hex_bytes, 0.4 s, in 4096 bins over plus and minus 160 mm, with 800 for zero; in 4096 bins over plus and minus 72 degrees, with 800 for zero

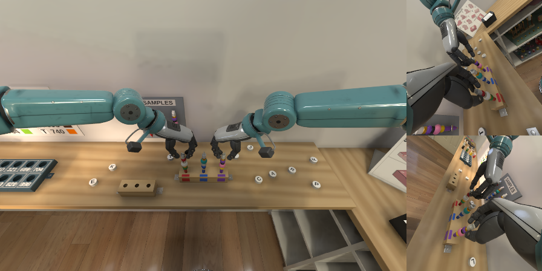R 69 406 317, 1 100 0, -90 1 43, 18, tips 15 31 125, 24 63 126, 6 64 125. L -68 406 320, -1 100 1, -97 -1 -26, 17, tips 15 -31 124, 24 -63 126, 6 -63 125. Base. Head 0 45. Camera 548, 0 71 71, 100 0 0

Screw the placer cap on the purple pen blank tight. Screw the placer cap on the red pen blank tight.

7E980E7F87EF7FD4DDCED80080080080080080080080080082280480E7FC80C4E1D23800800800800800800800800800800800800800800
